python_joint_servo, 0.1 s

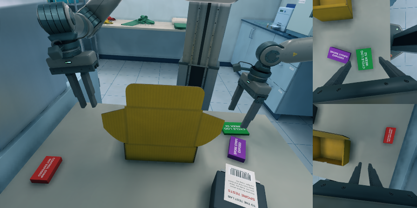R joints 27 37 -29 98 53 -102 15, 553 -306 162, -4 13 -99, 26 -95 -14, 26. L joints 43 51 -102 129 33 -69 19, 306 209 72, 4 -10 -99, -94 -34 0, 109. Torso joints 944. Base. Camera 954 46 488, -80 -23 -55, -30 95 4
right.servo_j([0.479, 0.638, -0.508, 1.713, 0.924, -1.784, 0.268])
right.gripper.move(0.026)
left.servo_j([0.757, 0.895, -1.778, 2.250, 0.569, -1.207, 0.332])
left.gripper.move(0.109)
torso.move(0.944)
base.move(0.000, 0.000, 0.000)

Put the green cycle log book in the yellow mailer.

right.servo_j([0.478, 0.638, -0.508, 1.713, 0.923, -1.783, 0.268])
left.servo_j([0.734, 0.877, -1.792, 2.171, 0.559, -1.152, 0.287])
left.gripper.move(0.106)
